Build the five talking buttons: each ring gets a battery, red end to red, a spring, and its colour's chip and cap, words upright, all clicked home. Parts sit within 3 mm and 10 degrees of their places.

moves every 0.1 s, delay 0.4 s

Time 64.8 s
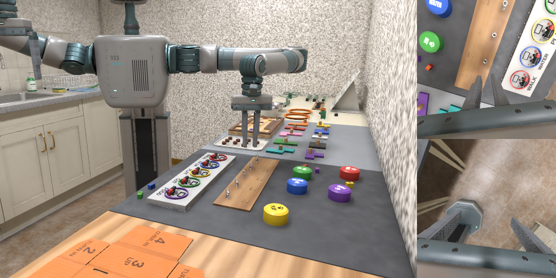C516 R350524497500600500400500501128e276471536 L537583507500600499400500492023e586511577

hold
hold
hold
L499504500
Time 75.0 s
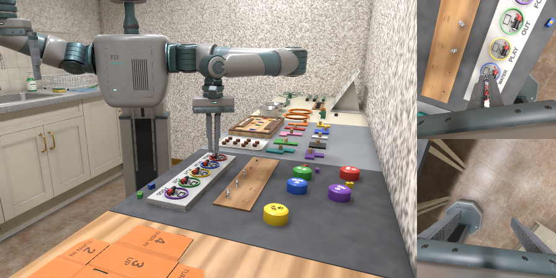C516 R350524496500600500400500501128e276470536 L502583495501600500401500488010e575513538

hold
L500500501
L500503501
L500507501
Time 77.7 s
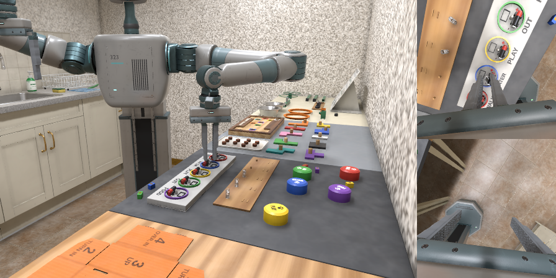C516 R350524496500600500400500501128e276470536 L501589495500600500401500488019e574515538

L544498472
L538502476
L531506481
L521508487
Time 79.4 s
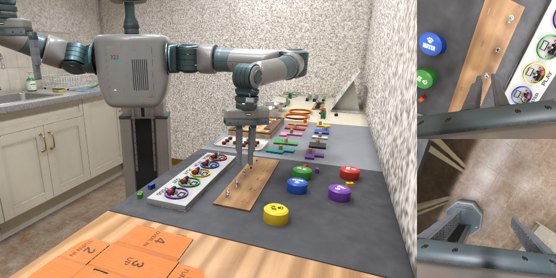C516 R350524496500600500400500501128e276470536 L528589478500600500401500488023e578514546

L500502501
hold
hold
L499499501500500500477
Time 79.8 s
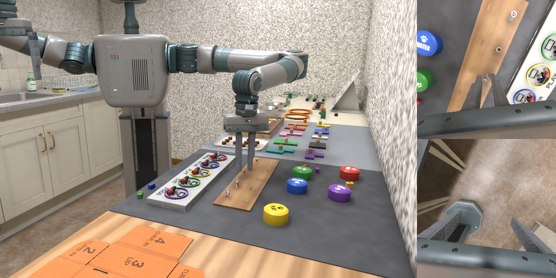C516 R350524496500600500400500501128e276470536 L528593478500600500401500488023e578515546

hold
hold
hold
hold
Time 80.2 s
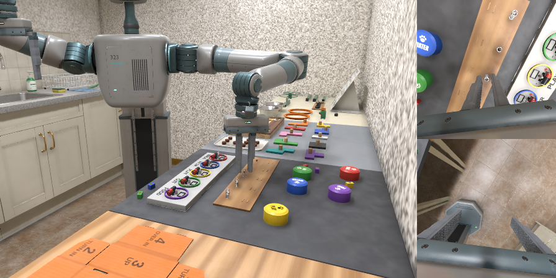C516 R350524496500600500400500501128e276470536 L528594478500600500401500488023e578516546

hold
L500490501e500494499
L498481501
L488474501
L474474501
L458477501
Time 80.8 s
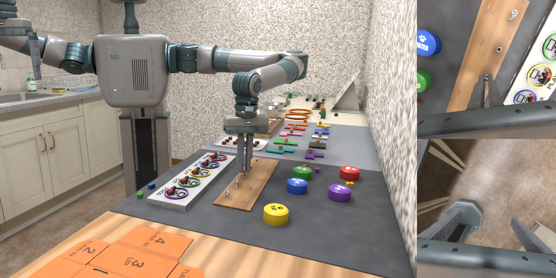C516 R350524496500600500400500501128e276470536 L528593478500600500401500488010e578515546

L446481500
L441487500
L443492501e475497459
L450497501500500500500
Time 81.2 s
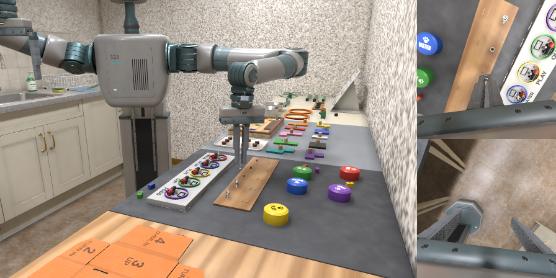C516 R350524497500600500400500501128e276470536 L520585478500600500401500488010e576512542

L460501501
L472505502
L483507501
L492505501
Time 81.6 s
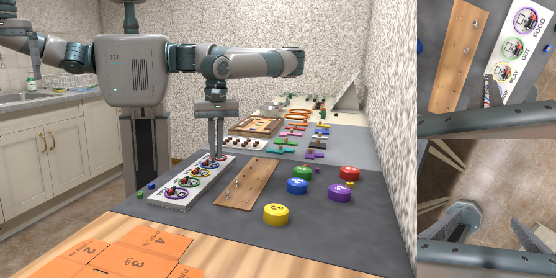C516 R350524496500600500400500501128e276470536 L501582478501600500401501488010e569512528

hold
hold
hold
L500503501
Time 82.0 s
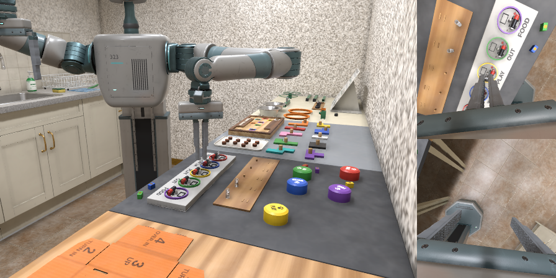C516 R350524496500600500400500501128e276470536 L493584478501600500401501488010e565513523

L500507501
L500510501
L500510501
L500509501
L499509501
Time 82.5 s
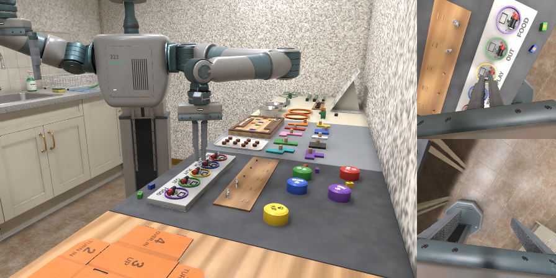C516 R350524496500600500400500501128e276470536 L493585478500600500401500488010e565513523

L499508501
L500507501
L500504501
L500502501
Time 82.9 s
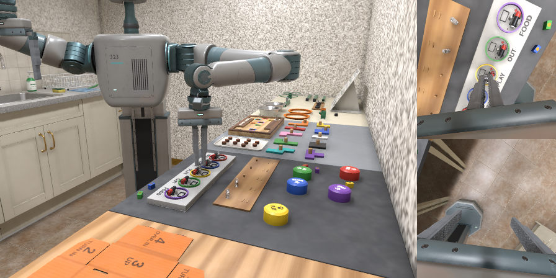C516 R350524496500600500400500501128e276470536 L493589478500600500401500488010e565515523

hold
hold
hold
L500499501500500500510
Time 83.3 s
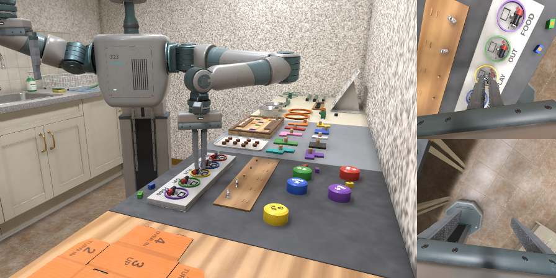C516 R350524496500600500400500501128e276470536 L493591478500600500401500488009e564516523

hold
hold
hold
L500497501
L500492501
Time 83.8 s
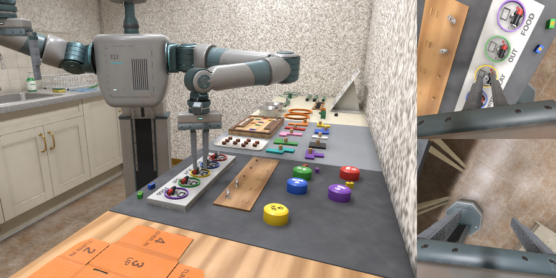C516 R350524496500600500400500501128e276470536 L493591478500600500401500488019e564516523

L505486497500500500503
L515482491
L527483483
L538486475
L544491472e508494511
L546496471e507494509
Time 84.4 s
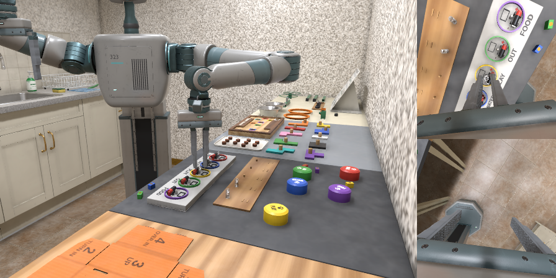C516 R350524496500600500400500501128e276470536 L493589477500600500401500488023e565515523

L541501474
L535505478
L526505484
L517508490
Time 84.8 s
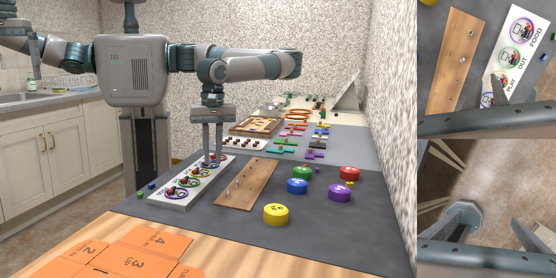C516 R350524496500600500400500501128e275470536 L507584468500600501401500488022e568512528

L509507495
hold
hold
hold
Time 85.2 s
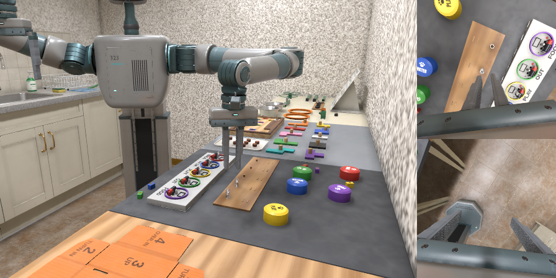C516 R350524496500600500400500501128e276470536 L518586461500600501401500488022e569513529

L499504501
L499510500
L499514500
L500514501
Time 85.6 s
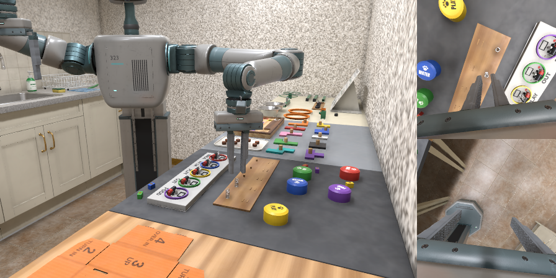C516 R350524496500600500400500501128e276470536 L520587460500600500401500488022e569513529

L500511501
L500508501
hold
L499502501
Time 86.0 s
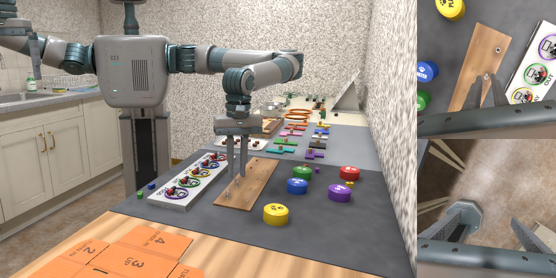C516 R350524496500600500400500501128e276471536 L520591460500600500401500488022e569515529

hold
L500500501500500500477
L500499501
hold
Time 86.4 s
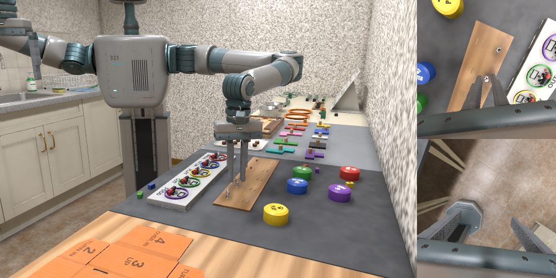C516 R350524496500600500400500501128e276471536 L520594460500600500401500488022e569516529

hold
hold
hold
L500490501499500500500
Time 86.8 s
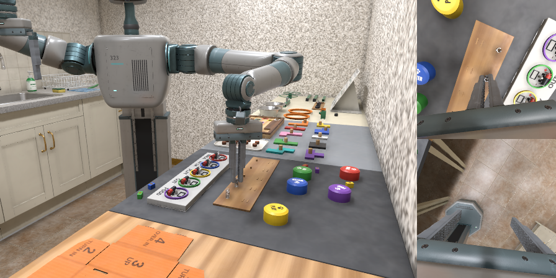C516 R350524496500600500400500501128e276471536 L520594460500600500401500488010e569516529

L498481501
L488474501
L474473501
L457477500
L446482500
L441487500e474493467
L443492501
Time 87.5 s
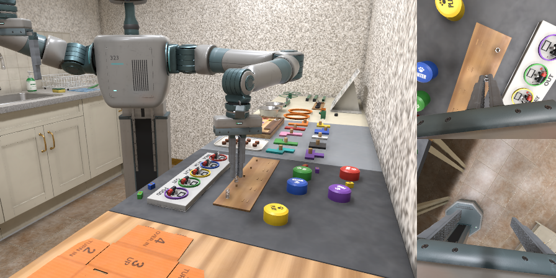C516 R350524496500600500400500501128e276470536 L519589460500600499401500488010e569515529

L451497502
L460501502
L472505502
L483507501
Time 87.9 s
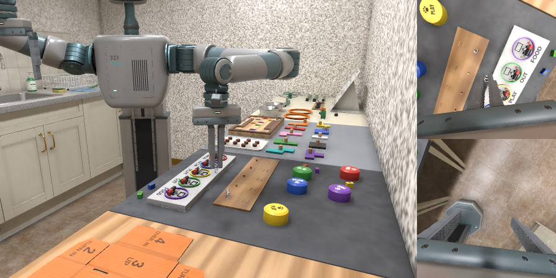C516 R350524496500600500400500501128e276471536 L500582459501600499401501488010e560512517

L492505501
hold
hold
hold
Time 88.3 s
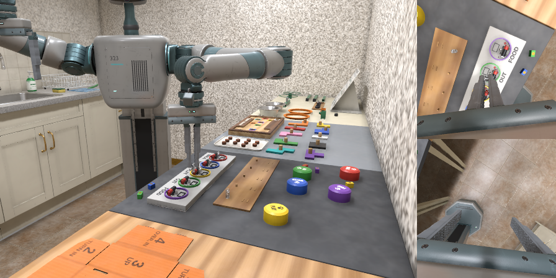C516 R349524496500600500400500501128e276471536 L486583459501600500401501488010e554512511

L501504501
L501508501
L501510501
L501510501
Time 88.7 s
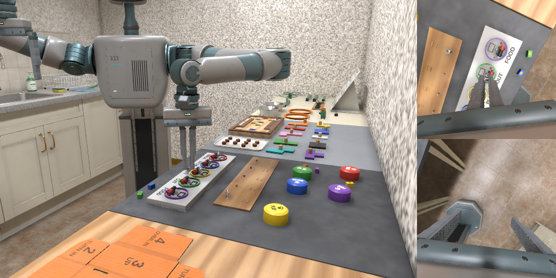C516 R350524496500600500400500501128e276471536 L485584459500600500401500488010e553513510

L500509501
L500508501
L500507501
L500506501
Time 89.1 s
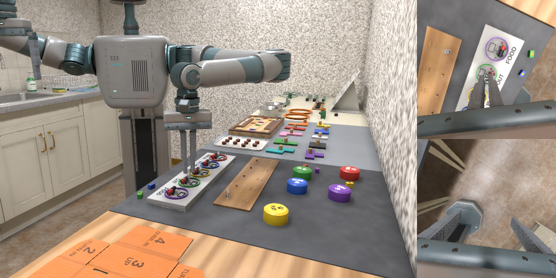C516 R350524496500600500400500501128e276471536 L485587459500600500401500488010e553514510

L500504502
L500502501
L500501501
hold
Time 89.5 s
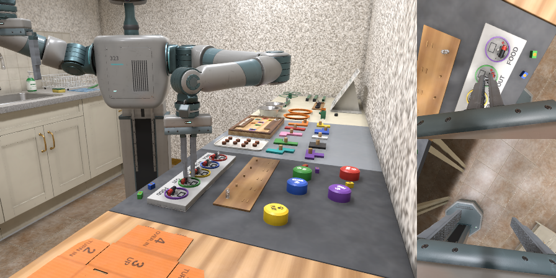C516 R349524496500600500400500501128e276471536 L485590459500600500401500488010e553516510

hold
L500499501500500500510
L500499501500500500509
hold
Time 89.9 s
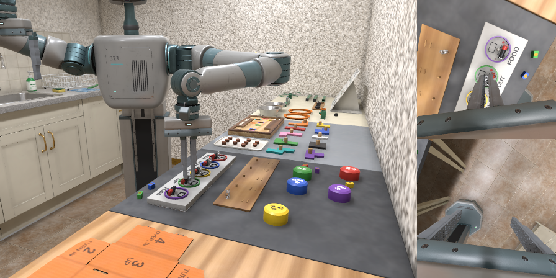C516 R350524496500600500400500501128e276471536 L485591459500600500401500488010e553516510

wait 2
L500494501
L502489500500500501504
L510483495
L521482488
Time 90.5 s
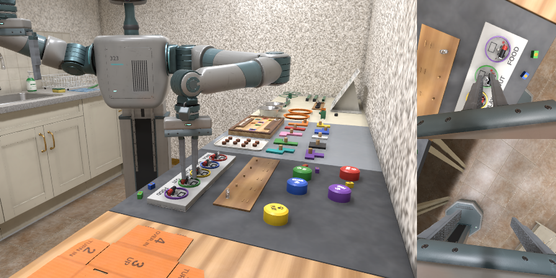C516 R349524496500600500400500501128e276471536 L485591459500600500401500488019e553516510

L533484479
L542488473
L545494471
L544498472
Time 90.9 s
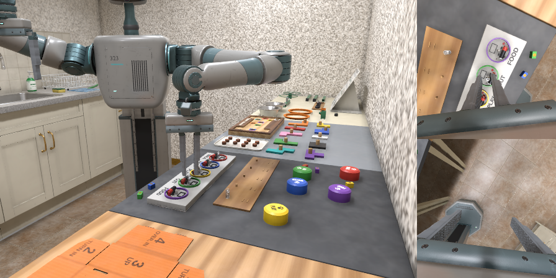C516 R349524496500600500400500501128e276471536 L488587458500600500401500488023e555514512

L538503476
L531505481
L521508487
L513508492499500499500
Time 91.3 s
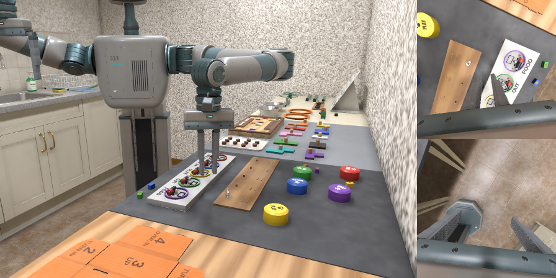C516 R350524496500600500400500501128e276471536 L503584448499600500401499488023e557513514

L506506497
hold
hold
hold
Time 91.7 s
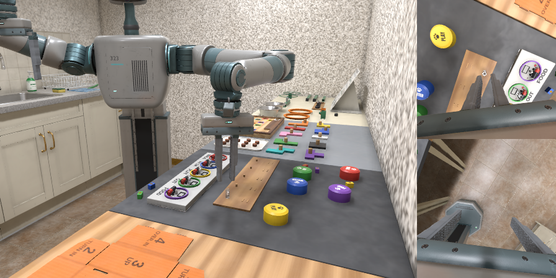C516 R350524496500600500400500501128e276471536 L512587442499600500401499488023e557515515

L500504501
L499509501
L499513501e497503497
L499513501
L500510501
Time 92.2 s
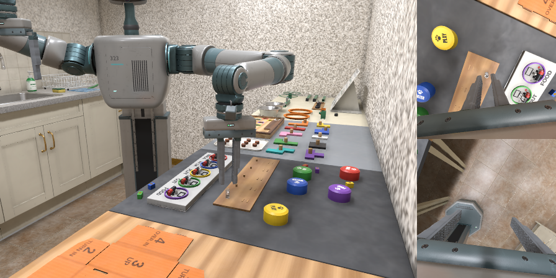C516 R350524496500600500400500501128e276471536 L512587442500600500401500488023e558515515

L500508501
hold
L500502501
hold
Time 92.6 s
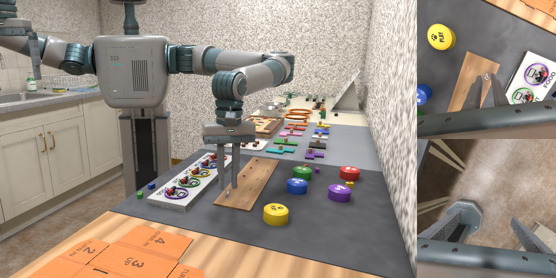C516 R350524496500600500400500501128e276471536 L512592442500600500401500488023e557516514

L500500501500500500477
L500499501
hold
hold
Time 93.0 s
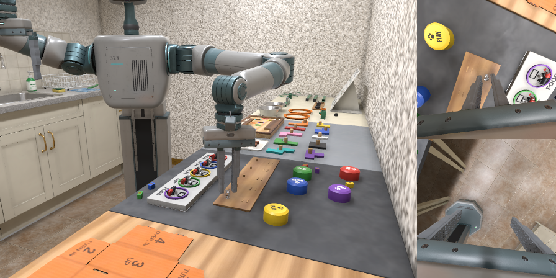C516 R350524496500600500400500501128e276471536 L512594442500600500401500488023e557517514

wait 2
L500490501
L498481501
L488474501
L475473501
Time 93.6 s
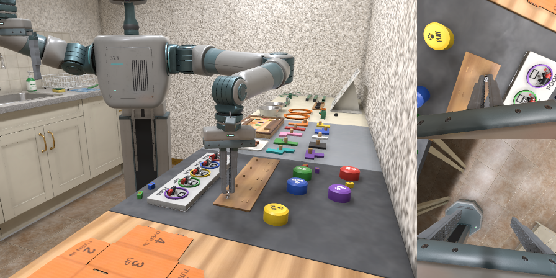C516 R350524496500600500400500501128e276471536 L512594442500600500401500488010e557517514

L457477501
L446481501
L441487500
L444492501
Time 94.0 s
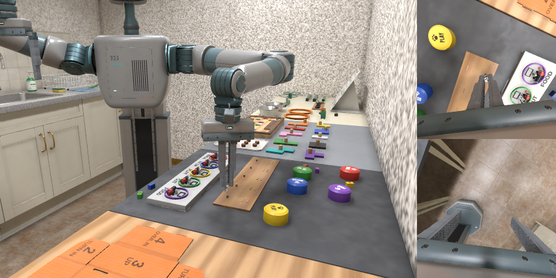C516 R350524496500600500400500501128e276471536 L510588442500600500401500488010e557515514

L451497501
L460501501500500500500
L472505501
L483507501e487502491
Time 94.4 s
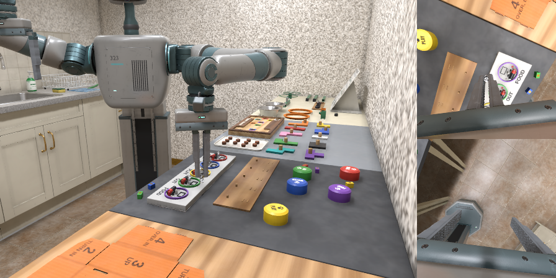C516 R349524496500600500400500501128e276471536 L490582442500600500401500488010e547512505

L492506501
hold
hold
hold
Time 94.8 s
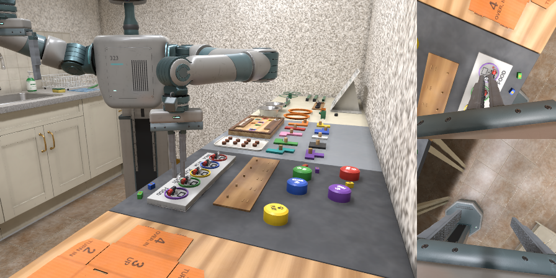C516 R349524496500600500400500501128e276471536 L478583442501600500401501488010e540513500

hold
L501503501
L502507501
L502510502
L502509501
L501508501
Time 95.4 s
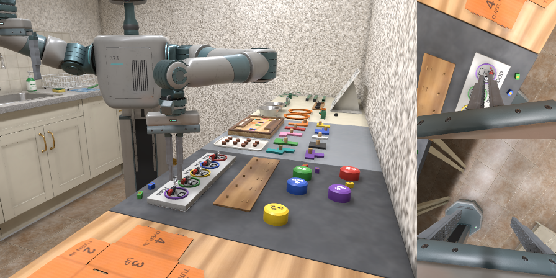C516 R349524496500600500400500501128e276471536 L477584441500600500401500488010e540513500

L500508501
L500508501
L500507501
L501504501
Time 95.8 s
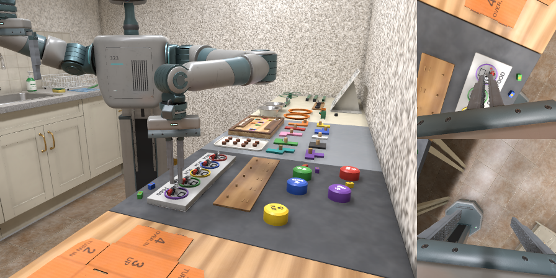C516 R349524496500600500400500501128e276471536 L478588442500600500401500488010e540515500

L500502501
hold
hold
hold
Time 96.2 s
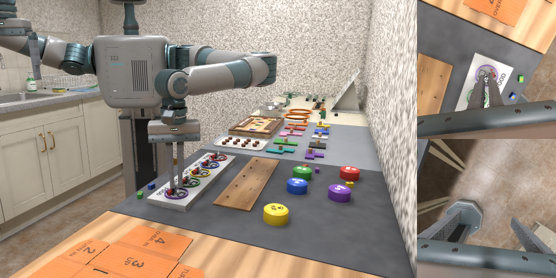C516 R349524496500600500400500501128e276471536 L478590442500600500401500488010e540516500

L501499501500500500510
L501499501500500500509
hold
hold
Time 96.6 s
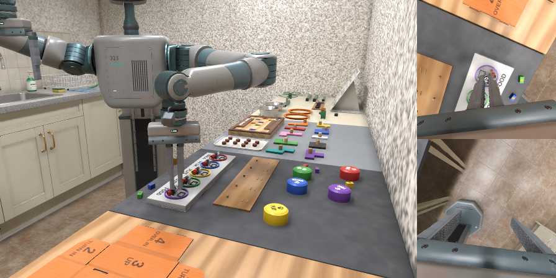C516 R349524496500600500400500501128e276471536 L478591442500600500401500488010e540517500

L500498501
L500494501
L502489502500500500513
L513483508500498500500
L527479516500495500500
L544479525500492500500
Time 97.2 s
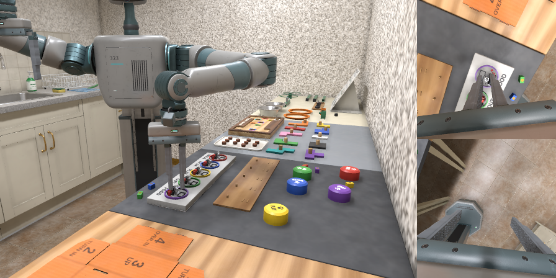C516 R349524496500600500400500501128e276471536 L478591441500600500401500488019e540516500

L556482531500491501500
L564488535500490500500
L566492536500490500500
L566495536500490500500e544496551
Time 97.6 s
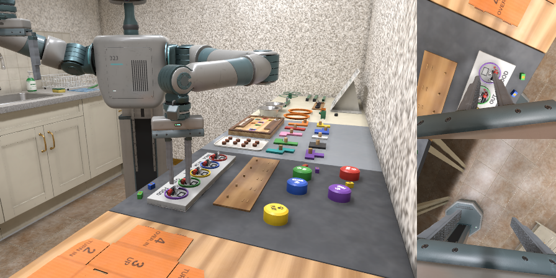C516 R349524496500600500400500501128e276471536 L483585444501600500401501485032e547513505

L565496536501490500500e540496552
L565497537501490500500e536497553
L565497537501490500500e533499555
L566499536500490500500e530500556
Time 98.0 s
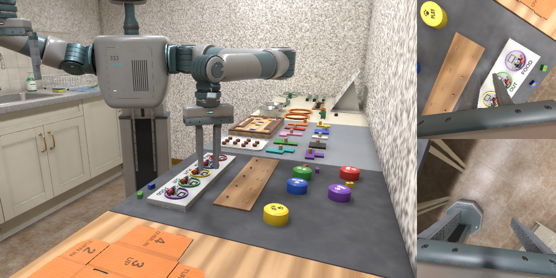C516 R350524497500600500400500501128e276471536 L505581456500600499404500473032e564512522

L566500536500490500500e526500556
L566502536500491499500
L565502537501490499500
L565504537501490499500
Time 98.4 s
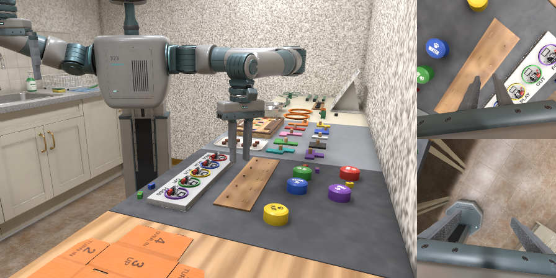C516 R350524496500600500400500501128e276471536 L528580469500600500408500461032e577511543

L564505536500490500500
L561507534500491500500
L557509532500492499500
L548511527500493499500
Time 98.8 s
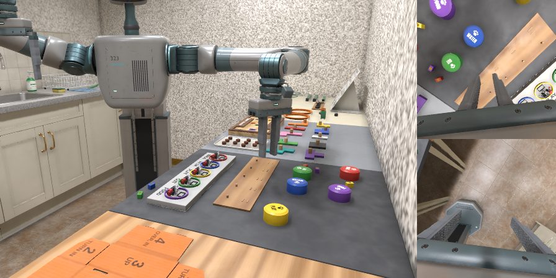C516 R350524497500600500400500501128e276471536 L551581481500600500413500451032e584512563

L539512522500495499500
L526512515
L516511509
L507507505500499499500
